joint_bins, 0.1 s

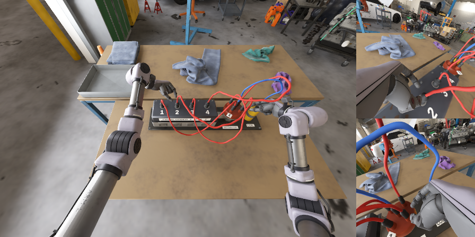R joints 22 39 105 45 -75 68, 603 -396 187, 32 65 -69, 78 -60 -20, 4, tips 11 33 123, 21 59 125, 5 45 63, -12 43 56, -28 40 51. L joints 64 -7 44 43 -90 4, 678 28 181, -46 -57 -68, -86 48 19, 9, tips 12 -30 123, 22 -62 125, 5 -45 63, -12 -43 56, -28 -40 51. Torso joints 400. Base. Head 0 59. Camera 228 0 697, 52 0 -86, 0 -100 0

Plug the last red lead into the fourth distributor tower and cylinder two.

110 155 129 155 151 127 39 129 126 128 128 130 128 128 128 129 128 127 129 128 128 128 137 131 123 130 128 125 52 129 129 129 128 126 129 128 128 131 128 128 130 128 128 130 128 128 128 128 128 128
